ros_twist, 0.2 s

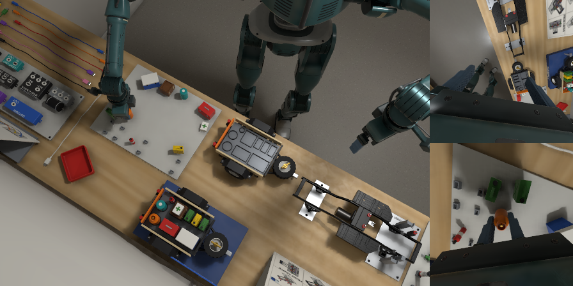R 377 -550 890, 0 0 -100, -99 -13 0, 28. L 516 187 1269, 0 0 -100, 57 -82 0, 110. Base. Camera 880 -163 2172, -32 -4 -95, -13 99 0

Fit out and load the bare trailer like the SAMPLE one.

right_twist: {linear: {x: 0.000, y: 0.000, z: 0.145}, angular: {x: 0.00, y: 0.00, z: 0.00}}
right_gripper: {position: 0.001}
left_twist: {linear: {x: 0.000, y: 0.000, z: 0.000}, angular: {x: 0.00, y: 0.00, z: 0.00}}
left_gripper: {position: 0.110}
cmd_vel: {linear: {x: 0.000, y: 0.000}, angular: {z: 0.00}}
